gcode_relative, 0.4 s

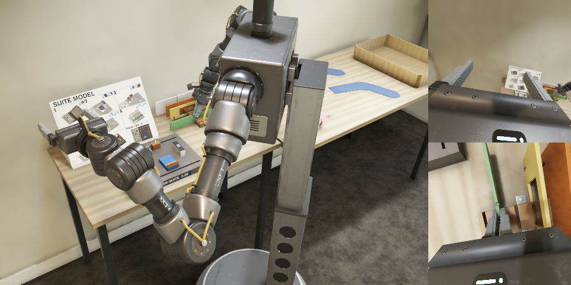R 417 -492 847, 27 31 -91, 75 -66 0, 5. L 465 442 1406, 82 -56 -7, -57 -82 -6, 110. Base. Camera -134 1226 2022, 21 -77 -60, -97 -26 1

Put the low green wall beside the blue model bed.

T1 G91 G1 X0.1 Y-0.1 Z9.7 A0.0 B0.0 C0.0 S0.1
